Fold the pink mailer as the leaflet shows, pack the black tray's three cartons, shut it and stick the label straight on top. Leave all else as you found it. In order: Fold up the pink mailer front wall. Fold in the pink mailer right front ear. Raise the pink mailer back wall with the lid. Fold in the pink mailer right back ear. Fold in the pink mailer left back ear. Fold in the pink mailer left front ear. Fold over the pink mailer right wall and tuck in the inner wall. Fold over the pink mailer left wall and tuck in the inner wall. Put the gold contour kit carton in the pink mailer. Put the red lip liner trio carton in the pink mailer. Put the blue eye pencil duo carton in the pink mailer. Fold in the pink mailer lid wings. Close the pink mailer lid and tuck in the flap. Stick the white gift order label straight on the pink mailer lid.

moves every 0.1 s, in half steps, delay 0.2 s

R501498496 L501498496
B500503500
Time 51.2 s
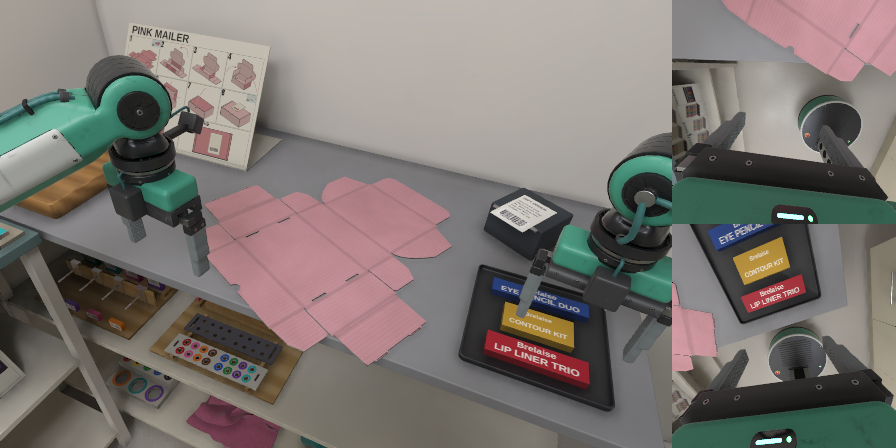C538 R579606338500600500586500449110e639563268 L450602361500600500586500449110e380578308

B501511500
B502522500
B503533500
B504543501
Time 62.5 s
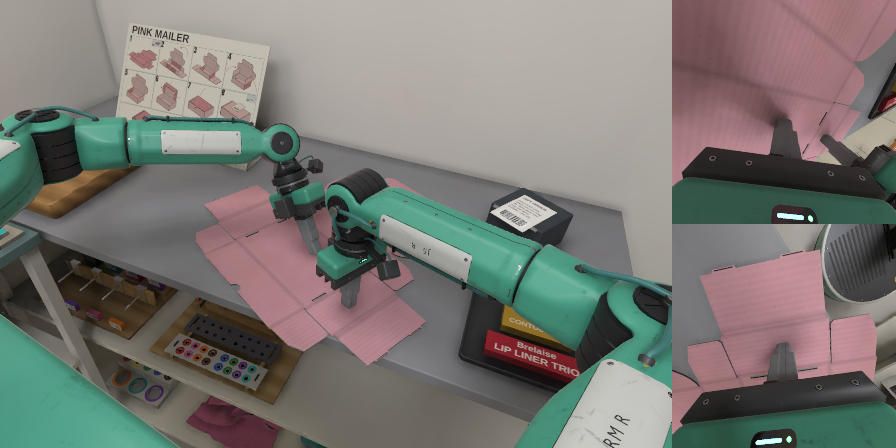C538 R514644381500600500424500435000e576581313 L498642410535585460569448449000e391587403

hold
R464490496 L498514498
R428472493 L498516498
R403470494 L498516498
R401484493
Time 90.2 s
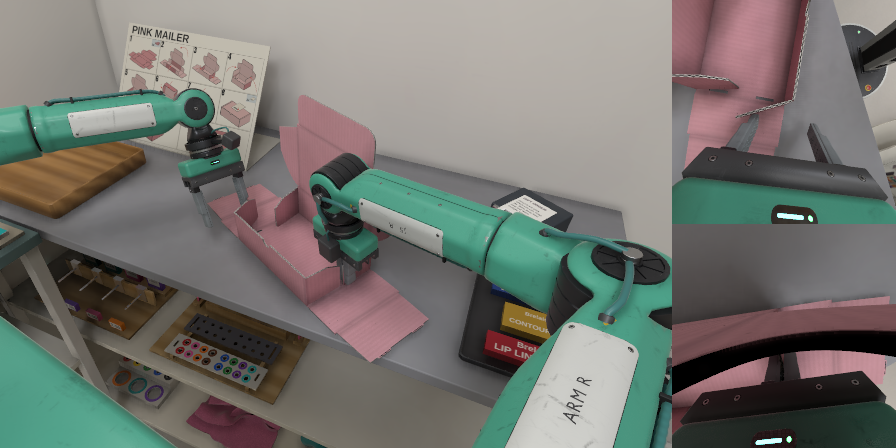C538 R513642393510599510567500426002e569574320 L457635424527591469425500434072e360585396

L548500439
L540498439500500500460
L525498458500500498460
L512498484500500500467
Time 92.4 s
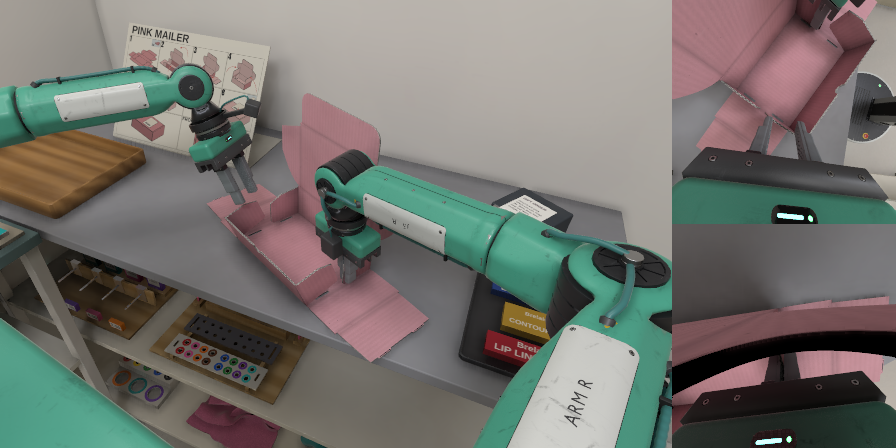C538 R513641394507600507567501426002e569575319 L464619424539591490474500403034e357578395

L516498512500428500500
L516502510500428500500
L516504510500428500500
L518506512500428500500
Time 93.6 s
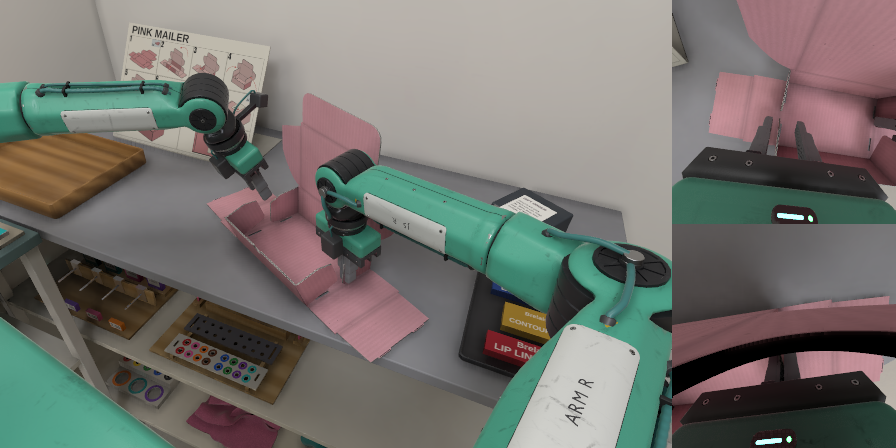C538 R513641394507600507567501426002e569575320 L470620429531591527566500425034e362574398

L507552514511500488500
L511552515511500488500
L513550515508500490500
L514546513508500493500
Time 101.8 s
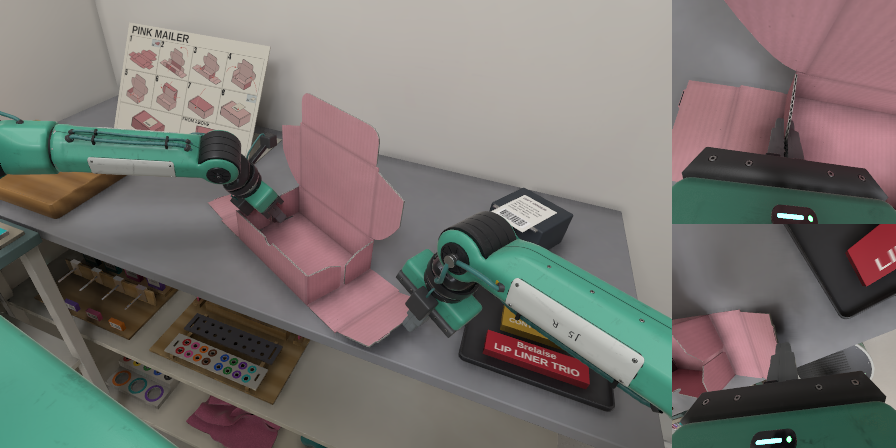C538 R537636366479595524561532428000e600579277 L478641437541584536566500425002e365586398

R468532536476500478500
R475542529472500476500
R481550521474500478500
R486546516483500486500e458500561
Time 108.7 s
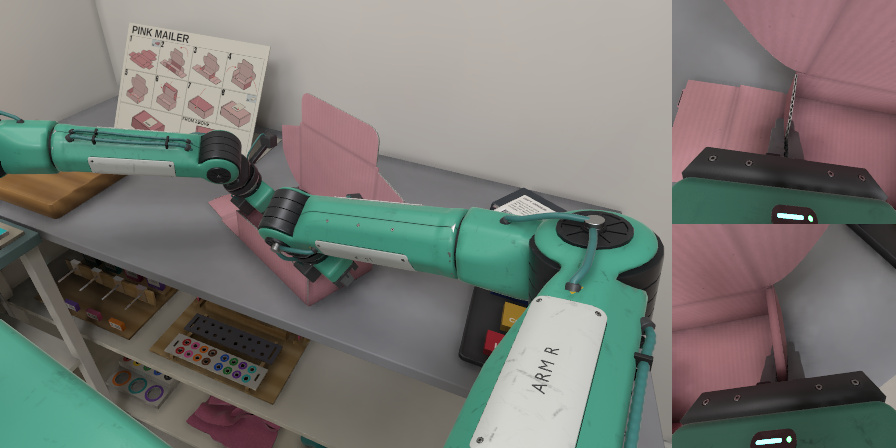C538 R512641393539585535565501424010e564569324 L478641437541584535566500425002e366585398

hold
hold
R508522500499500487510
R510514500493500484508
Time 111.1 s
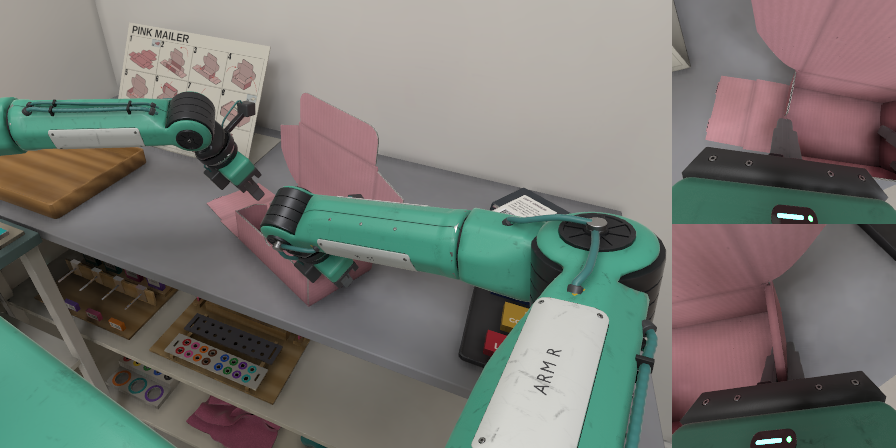C538 R512642393538586533566500425009e564569323 L467623433535589531566500425000e358577396

L472502555477500530500e551480519
Re493504505 L465510568477500530500e555488518
L459522577478500528500e560496517
L453528584478500526500
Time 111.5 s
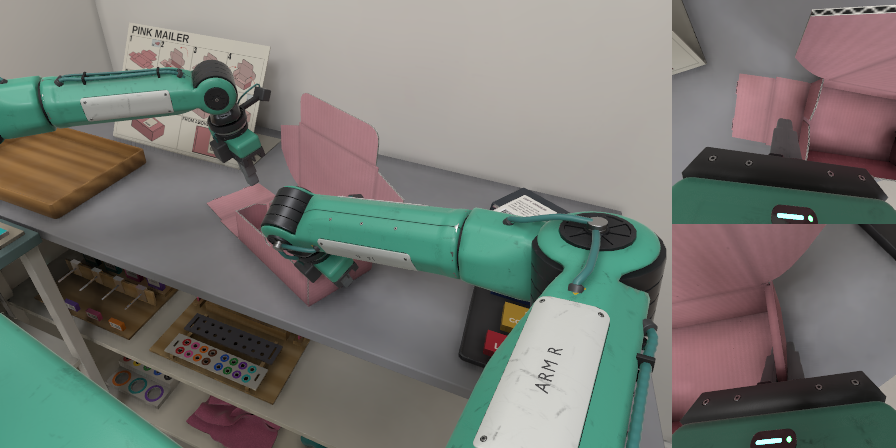C538 R512642393538586533566500424009e564569324 L462624445515598514566500425000e369573400

L451534584484500519500
L451548575491500514500
L459568559496500509500
L471578541
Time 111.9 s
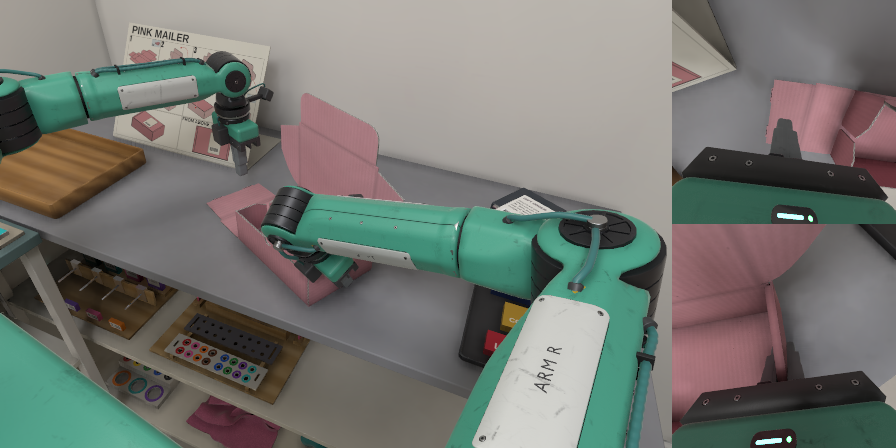C538 R512642393538586533566500425009e564569324 L452631462501600500565500424000e379575403

L485562521
L494534507
L502516500e504504499
L500514498e506500501
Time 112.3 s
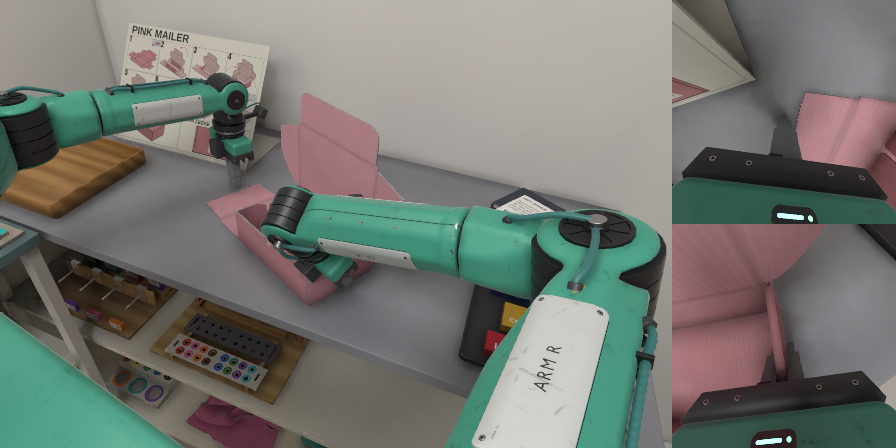C538 R512642393538586533566500425009e564569324 L448643468500600500565500424000e382581403

hold
L500508498
hold
hold
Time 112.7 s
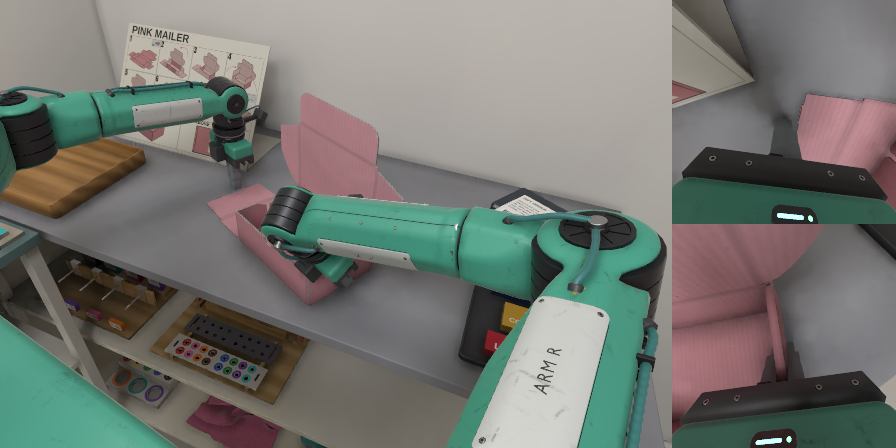C538 R512642393538586533566500424009e564569324 L448644468500600500565500424000e382580403

L506506491
L510504484
L513502476
L513500476500498500500
L509500486
L508498490498500498500
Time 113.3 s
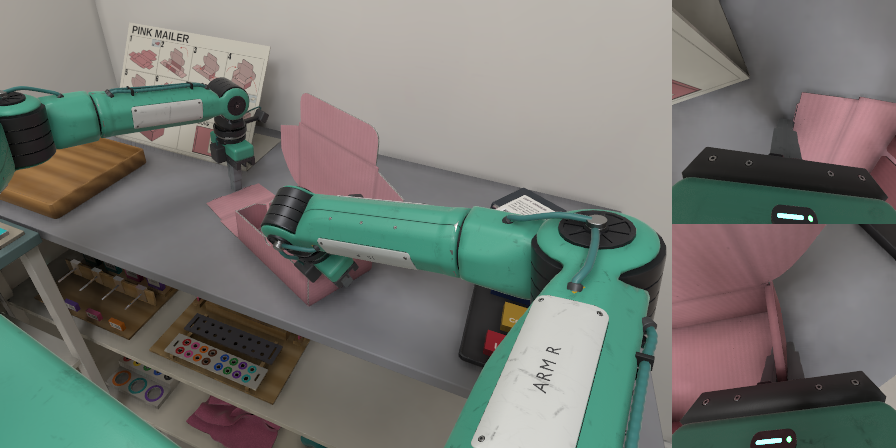C538 R512642393538586533566500425009e564569324 L450644465499600501566501424000e381580403

L508494490491502494500
L508488490486502489500
L511484488479500481500
L511482488476500478500
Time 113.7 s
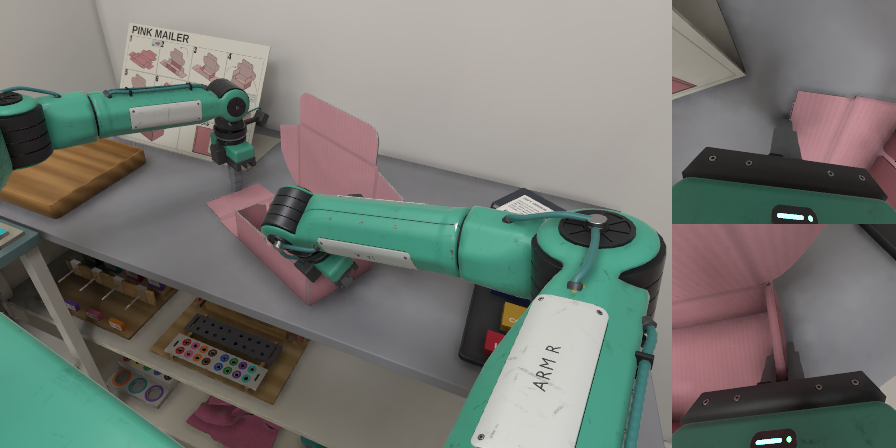C538 R512642393538586533566500425009e564569323 L449643465501600498566498425000e380580403

L511480486474500478500
L514478484476500478500
L516472481479500483500
L521470478486502489500
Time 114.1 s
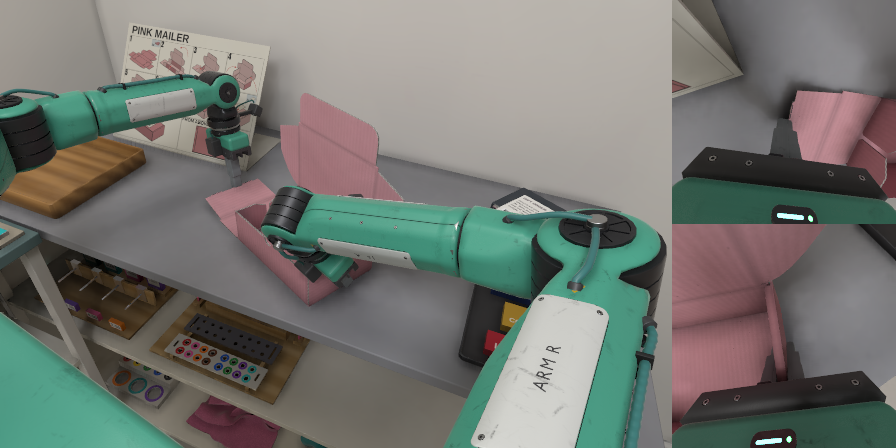C538 R512642393538586533566500425009e564569323 L450639464515597483565477427000e381582403

L529476469497502497500
L535488460507502506500
L538512455517502516500e500490502
L537538459524502522500e502494500
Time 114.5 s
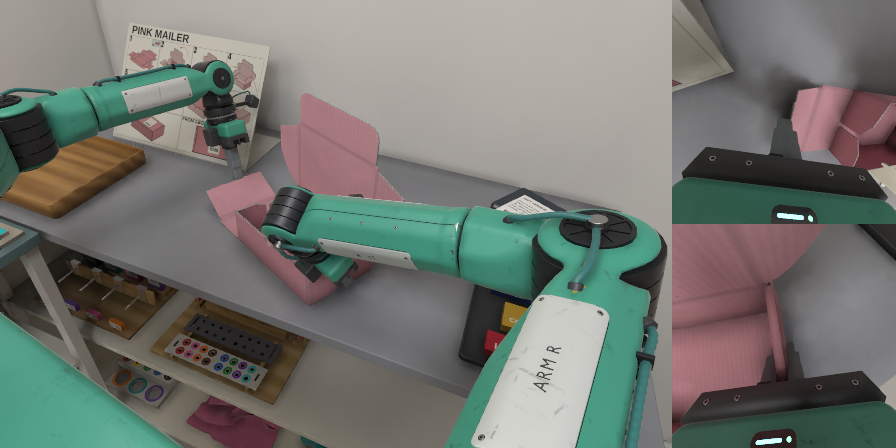C538 R512642393538586533566500425009e564569323 L453633461520596479564471429000e380580403

L527544471526500522500
L524554472524500522500
L519562478515502517500
L513534488509500508500
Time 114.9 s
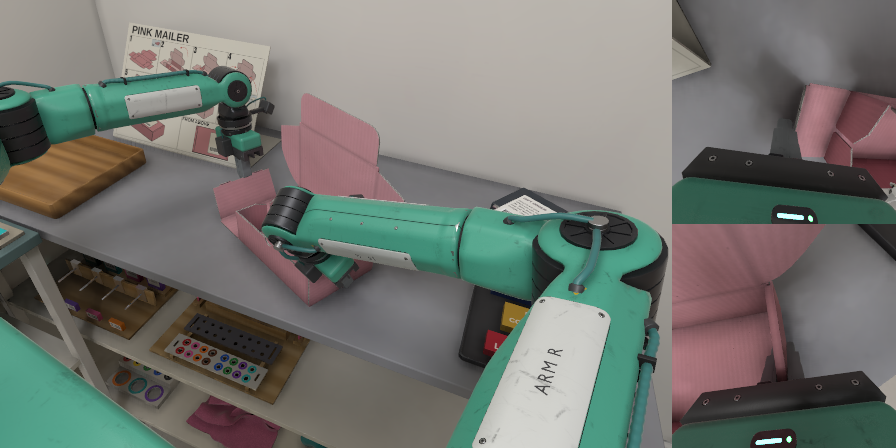C538 R512642393538586533566500424009e564569323 L458636454506600495566492425000e381579403

L511506488503500503500
L514500484
hold
hold
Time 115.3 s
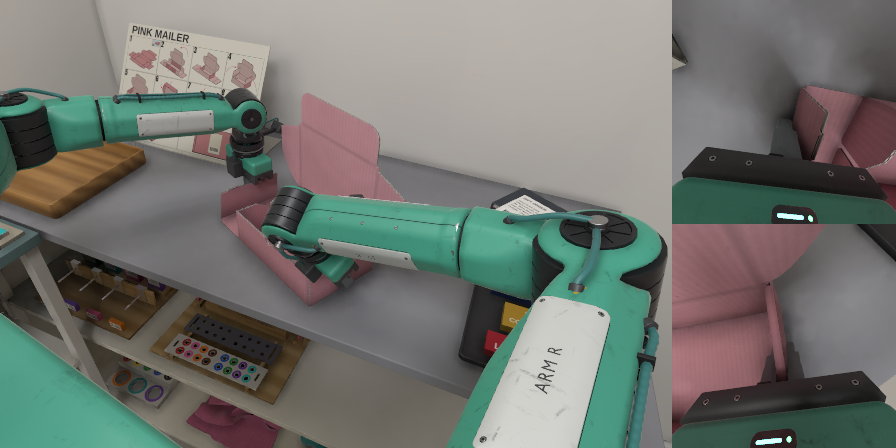C538 R512642393538586533565500424009e564569323 L461644452500600500566500425000e382580403

L510494490493500494500
L510488490488500487500
L511484488481502484500
L511480488478502481500
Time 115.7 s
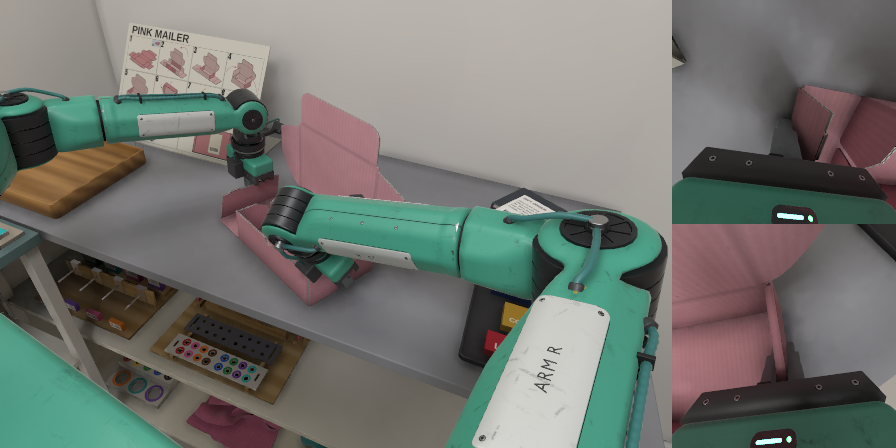C538 R512642393538586533565500424009e564569323 L461643451501600498566498425000e382581403

L513478486474500478500
L514476484472498476500
L516472481472494478500
L521470478470488479500e508504502
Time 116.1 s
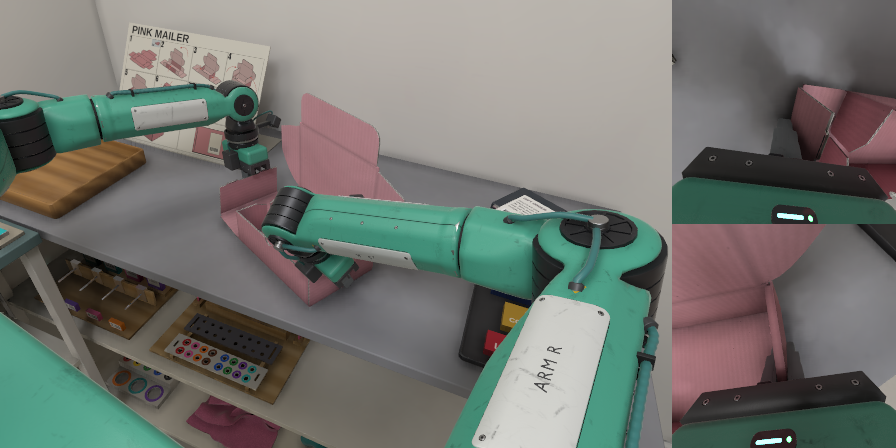C538 R512642393538586533565500424009e564569323 L462640451514598483565478427000e380583402

L524476472469482483500e508504502
L529484467470478487500e506516499
L532486466475480491500e504520499
L529482467481486494500e504510499
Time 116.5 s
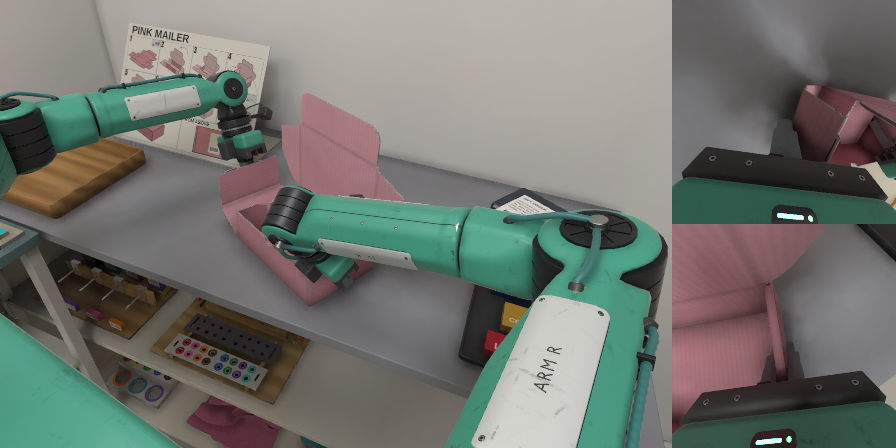C538 R512642393538586533565500424009e564569323 L465634447529590466567456440000e381584402

L529480467e502500498
L527478469497498497500
L518462481501498496500
L507446495503496495540
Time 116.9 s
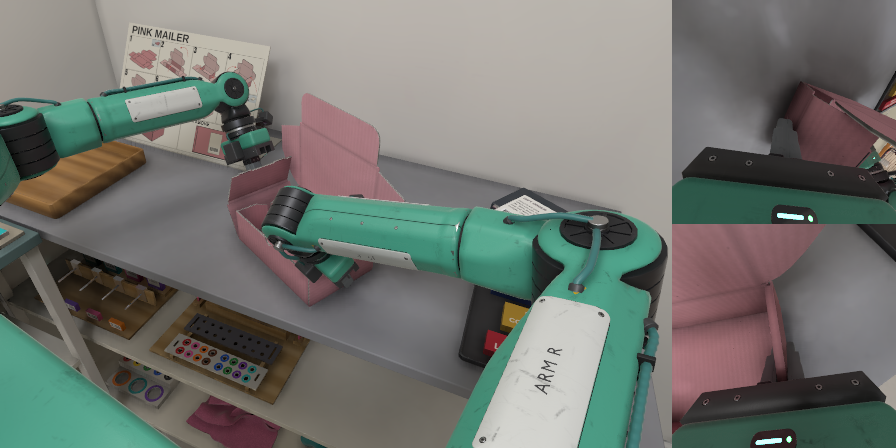C538 R512642393538586533565500424009e564569323 L470631440535585460570448451000e381585402

L503458497510496492540
R505514503506502491500 L508486491518496492540
L516508481524498491534
L527514471526500491509
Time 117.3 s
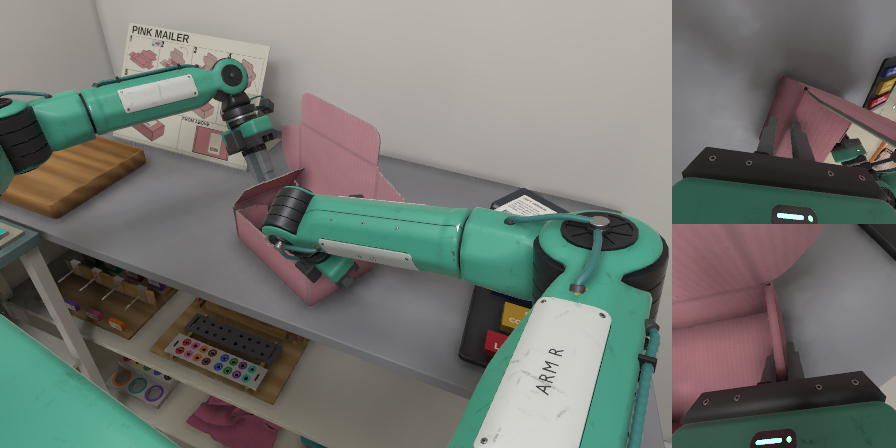C538 R512642393538586533566500425009e564569323 L472623439540585465569447450043e376582401

L530514466528502492500
L530508466526502493500e484494497
L519504478517502497500
L508500490
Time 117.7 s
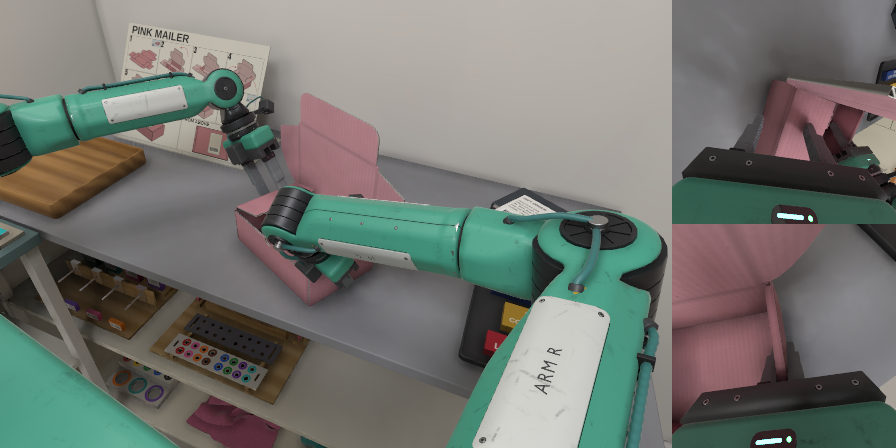C538 R512642393538586533566500425009e564569323 L477626433545588482566454440059e370583400

hold
hold
hold
hold
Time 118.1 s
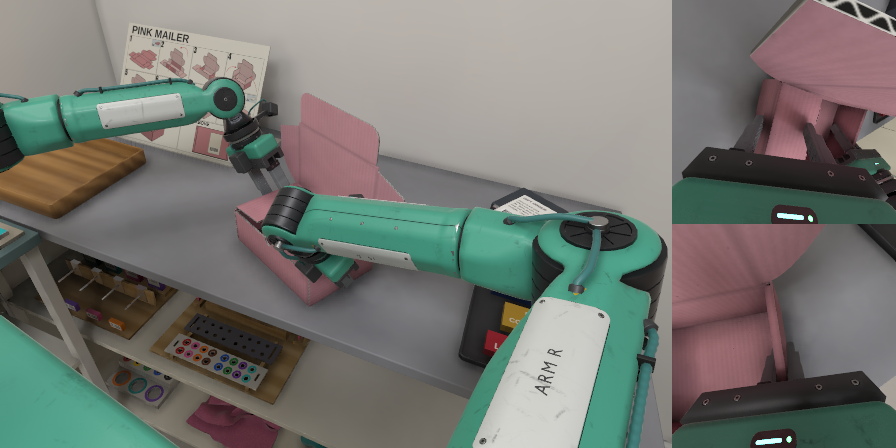C538 R512642393538586533566500425009e564569323 L479626431545588486565457438059e370582400

hold
hold
L500502500
hold
L500502500
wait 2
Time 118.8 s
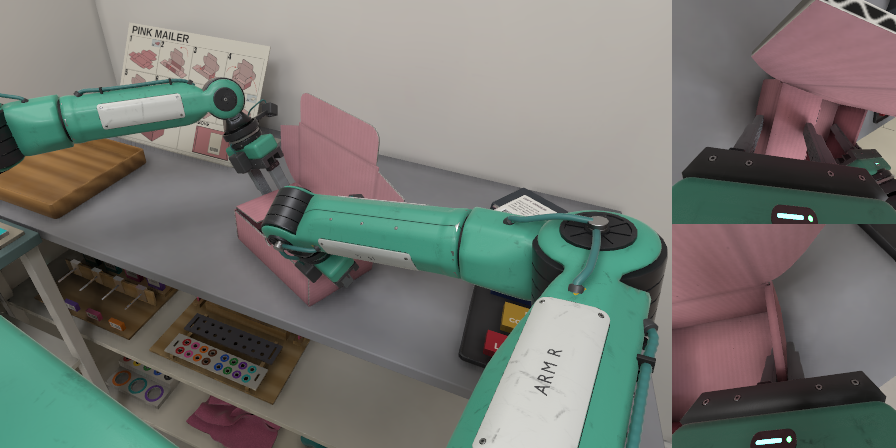C538 R512642393538586533566500425009e564569323 L479626431545588486565457438059e370582400

hold
L502506498508502500500
L502512498518504500500
L503514497522506501500
L503514497522506501496
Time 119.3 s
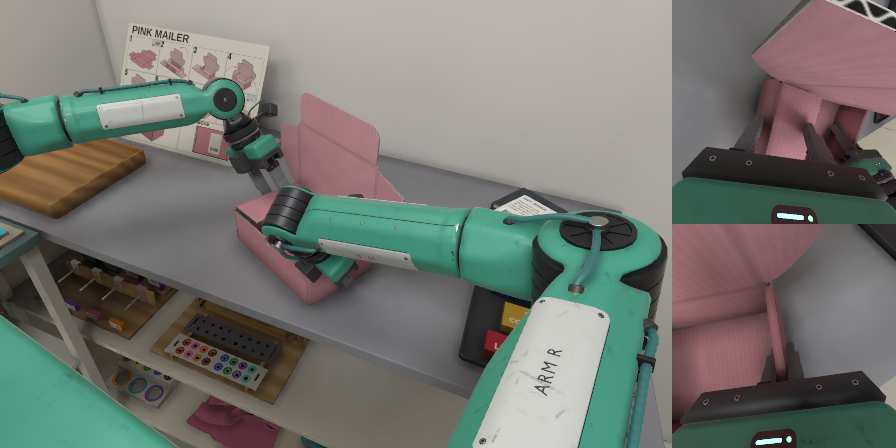C538 R512642393538586533566500425009e564569323 L479627431545588489564459436059e369582400

L503518497528502502500
L500522498534496503491
L500522500538494504500
L500524498538496506490
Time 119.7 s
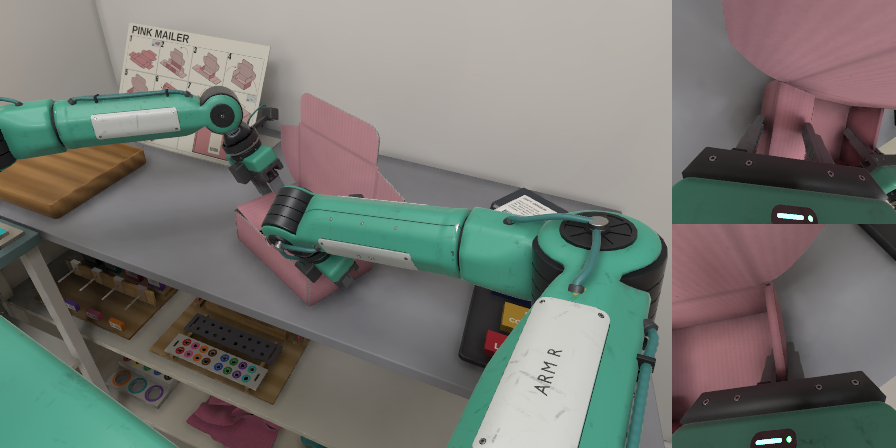C538 R512642393538586533566500425009e564569323 L479630431544589505564473428050e366582399

L498522502535498508500
L498524500531500507490
L497524503520500502500
R505514503 L500528500507502497490
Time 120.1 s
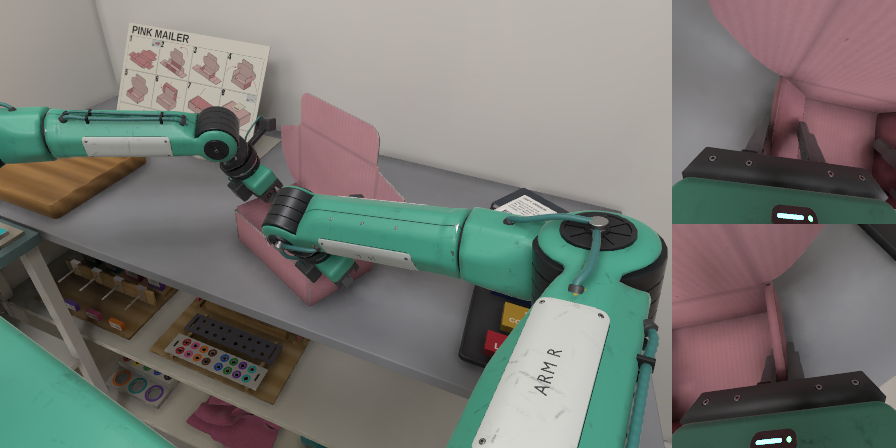C538 R512642393538586533565500424009e564569323 L478634433540586531567496426033e364582398

L497526503500500498489
L496530501498500500490
L495526503498500502478
L497522503
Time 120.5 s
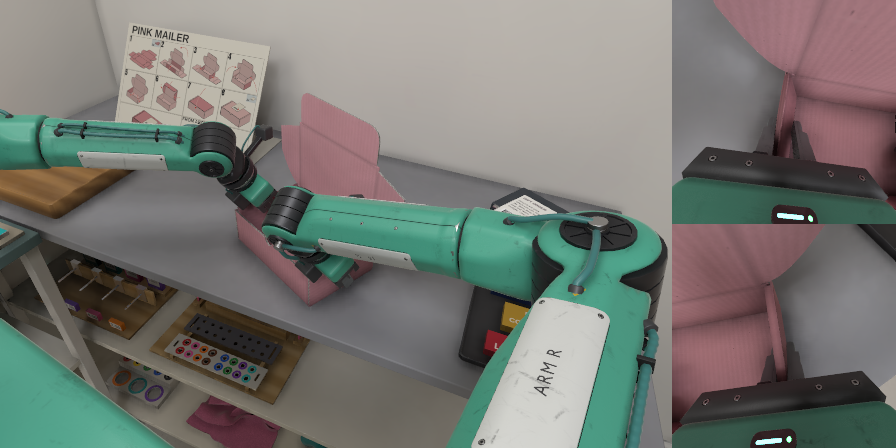C538 R512642393538586533565500424009e564569323 L476636434541583537566501425019e363584397

hold
hold
hold
L503518497
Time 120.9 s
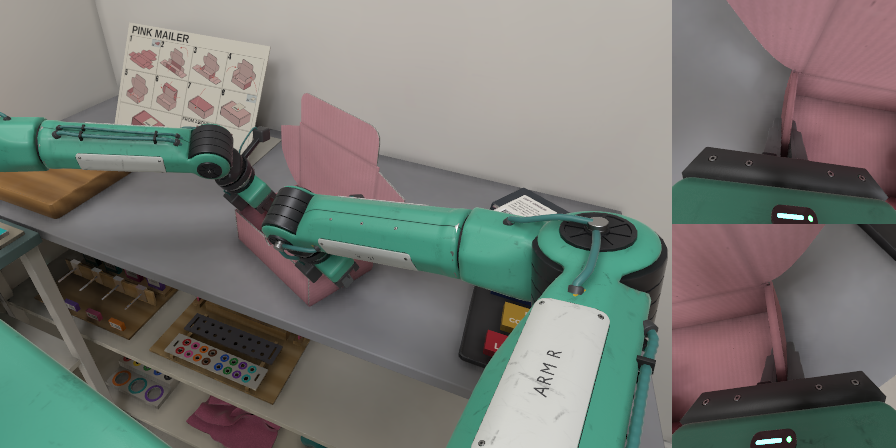C538 R512642393538586533565500424009e564569323 L476637435542583537566500425008e362584397

hold
hold
hold
hold
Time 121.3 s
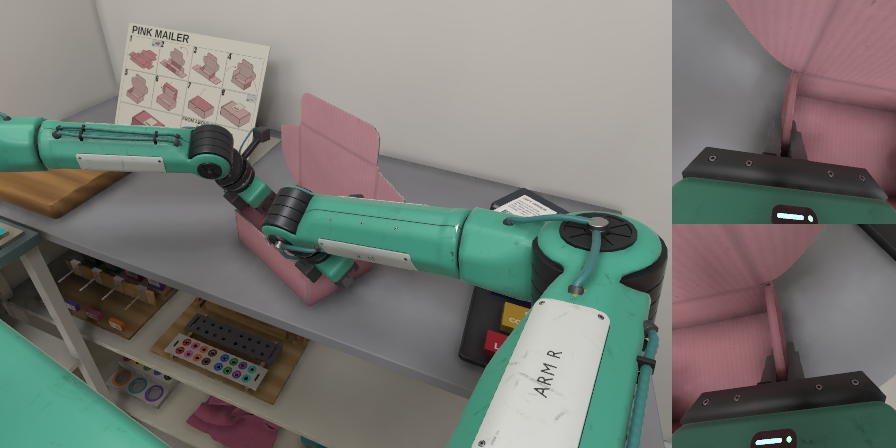C538 R512642393538586533565500424009e564569323 L476637435542583537566500425008e362584397

hold
L500520498498500502508
L498526502
L498544502
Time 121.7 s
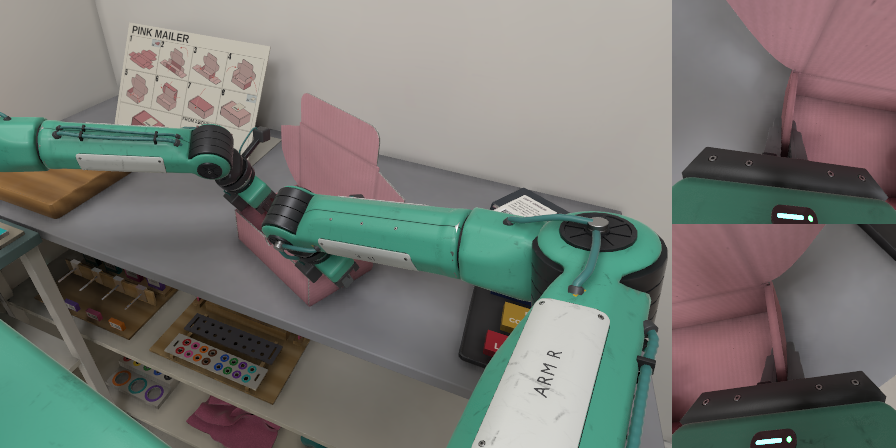C538 R512642393538586533565500424009e564569323 L476637435542583537566500425008e362584397

L498558502e512512503
L498552502497500503500e510510502
hold
L500542502500500498508
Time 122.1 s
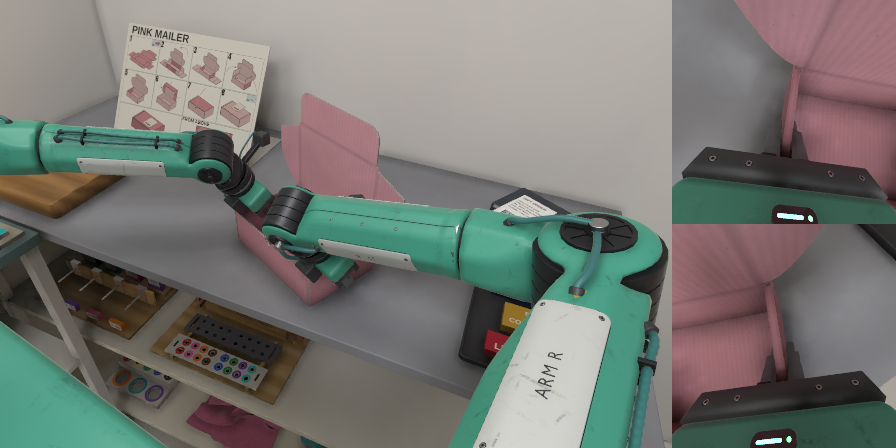C538 R512642393538586534565501424009e564569324 L475640435541584536566500425010e363584398

hold
hold
hold
L501538504
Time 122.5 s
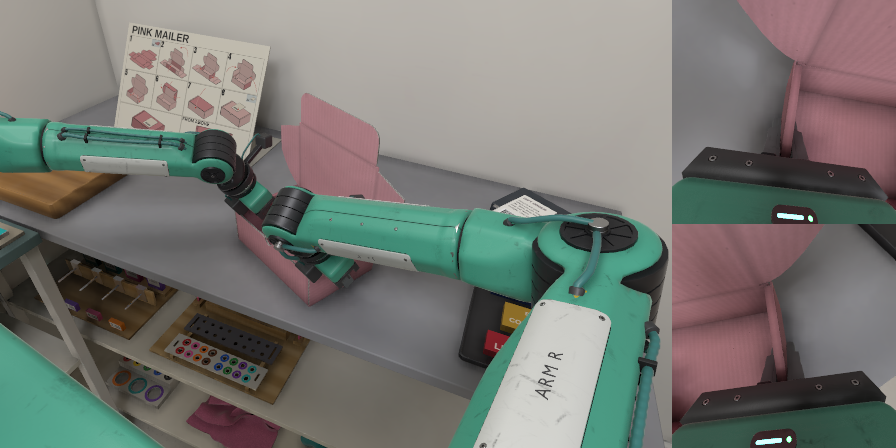C538 R512642393538586534565501424009e564569324 L475641435539585535566500425010e364584398

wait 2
L501526504510500500510
L501516504515500505508
L503514505
L506516501
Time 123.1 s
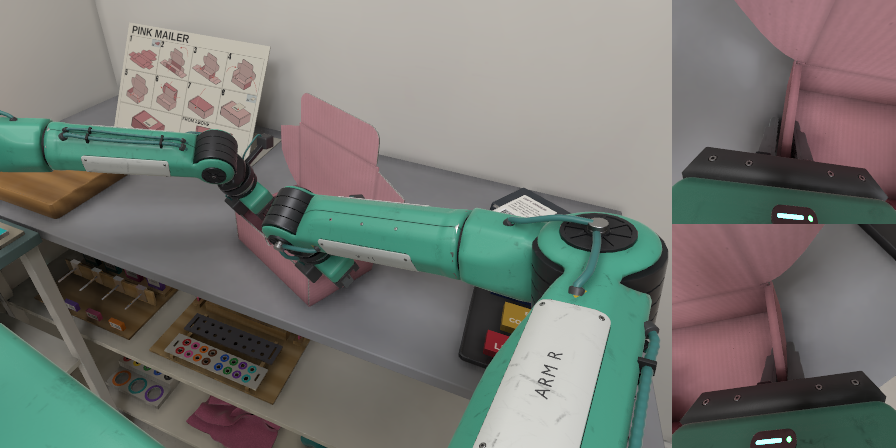C538 R512642393538586533565500424009e564569324 L475641435536585537566505425017e364584398

L504528501
L504538501
L504540499504498499500
L504540501
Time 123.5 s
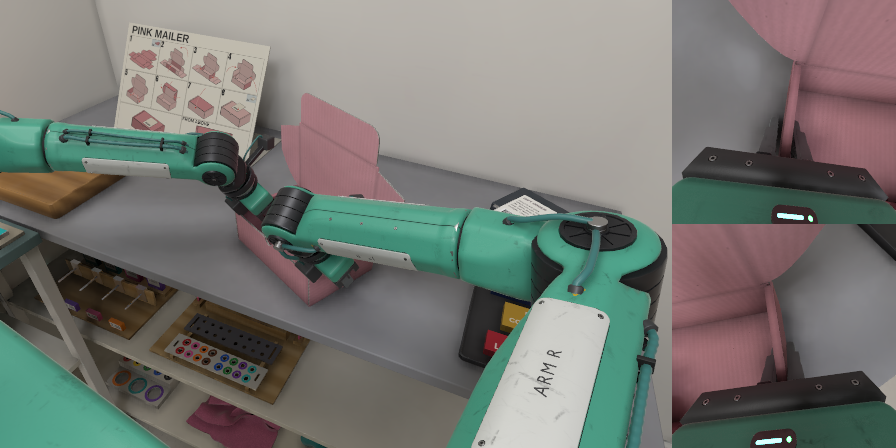C538 R512642393538586533565500424009e564569324 L475641435536585539565506425017e364584398

hold
L504538501
L504534501505498495507
L503514503500498490500
